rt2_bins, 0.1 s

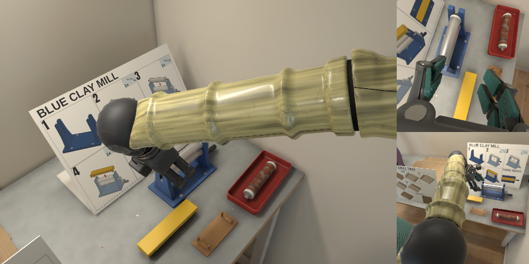R 696 81 169, 37 -26 -89, -67 -74 -7, 68. Base. Camera 244 31 710, 72 -1 -69, -2 -100 0

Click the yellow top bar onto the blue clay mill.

0 116 130 117 126 129 129 100 128 128 128
